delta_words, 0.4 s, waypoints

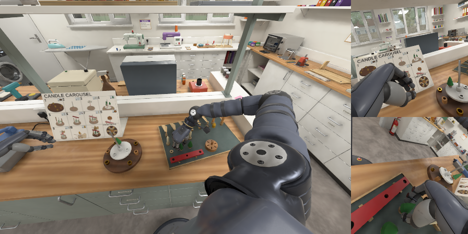R 30 595 387, 0 100 0, -81 0 -58, 20, tips 15 26 125, 23 62 126, 6 61 126, -10 41 66, -22 39 60. L -534 426 292, 53 78 34, 0 40 -92, 5, tips 15 -37 125, 21 -57 126, 4 -57 126, -12 -57 122, -28 -60 109. Base. Head -41 43. Camera 638, 0 68 73, 100 0 0

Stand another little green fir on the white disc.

R up 11 close 18t501508498i500495499m500497498r500500496l501500496 L right 0 open 1t500501501i500500500m500500500r500500500l500501500 B500500500 E500500
